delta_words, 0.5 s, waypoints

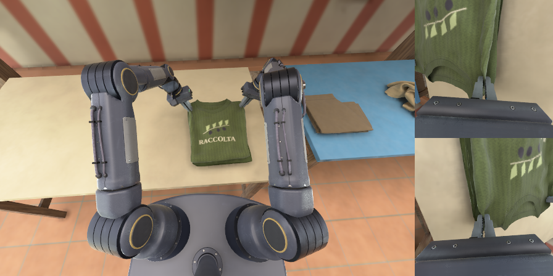R 180 637 582, -40 92 -3, -91 -40 -6, 4. L -91 644 564, 39 92 2, -92 39 -6, 5. Base. Camera 732, 0 86 52, 100 0 0

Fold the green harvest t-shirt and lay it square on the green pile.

R left 1 down 17 tipleft 3 open 12 L down 17 tipright 4 open 11
